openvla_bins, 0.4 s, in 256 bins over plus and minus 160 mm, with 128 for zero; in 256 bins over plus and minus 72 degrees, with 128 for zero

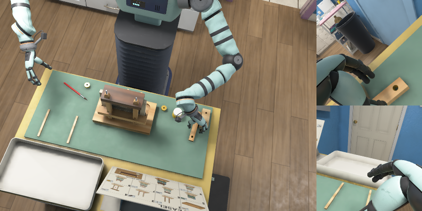R -490 -129 1205, 46 62 64, -34 79 -52, 79, tips 13 -7 104, 20 85 105, 5 85 105. L 176 110 1334, -15 54 83, -94 -33 5, 42, tips 13 -12 105, 20 -66 105, 6 -66 105. Base. Camera 1312, 9 -40 -91

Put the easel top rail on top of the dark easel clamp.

128 128 128 128 128 128 253 128 128 128 128 128 128 128 128 128 128 129 129 128 128 127 133 128 128 128 128 128 128 128 128 128 128 128 128
